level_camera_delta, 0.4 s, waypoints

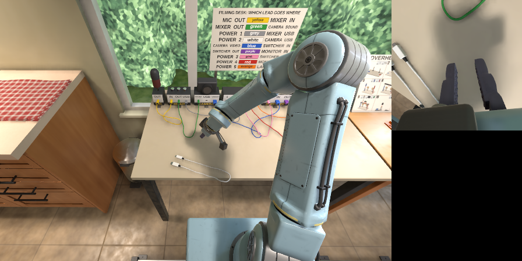R 33 590 489, -32 91 27, 64 0 77, 24. Base. Head 0 49. Camera 1469, 0 75 66, 100 0 0

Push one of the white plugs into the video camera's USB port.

R404526417502472502500 B500500500 E499500
